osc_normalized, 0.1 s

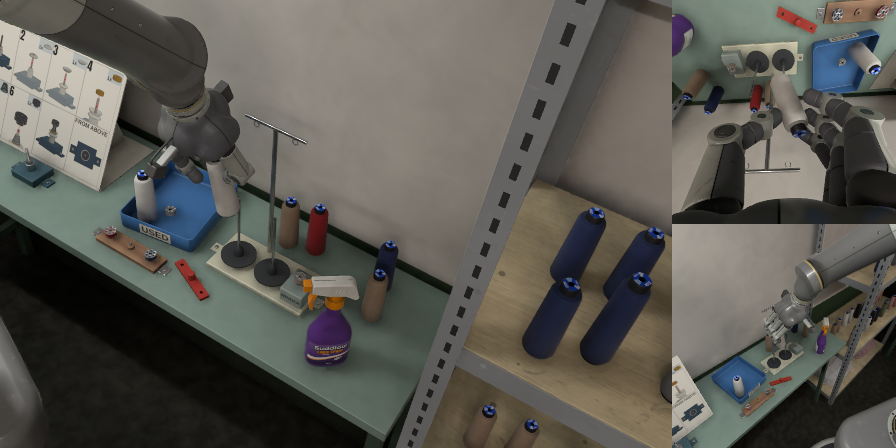R 532 161 945, 37 15 -92, -28 96 5, 27, tips 0 -14 174, 30 33 178, 0 37 183, -30 33 178. Camera 129 -537 1642, 49 52 -70, 79 -60 10

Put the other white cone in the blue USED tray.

[-0.015, 0.047, -0.023, -0.001, 0.000, -0.084, 0.83, 0.000, 0.000, 0.000, 0.000, 0.000, 0.000, 0.000, 0.000, 0.000, 0.000, 0.000, 0.000]
